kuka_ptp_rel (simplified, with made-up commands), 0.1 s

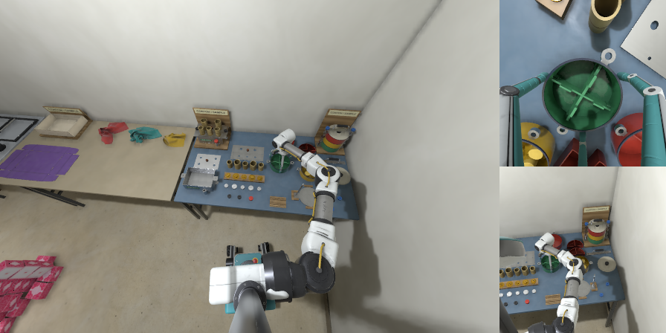R joints 85 31 -103 63 92 -73 41, 714 -283 40, 0 0 -100, 99 -15 0, 154, tips 0 -83 200, 72 42 200, -73 42 200. Torso joints 393. Base. Head -4 59. Camera 62 -13 1103, 51 -3 -86, -7 -100 0

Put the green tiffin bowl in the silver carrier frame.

GRIP(147.6)
SET_index({index_x -1.2, index_y -0.7, index_z 0.0})
SET_middle({middle_x 1.1, middle_y -0.6, middle_z 0.0})
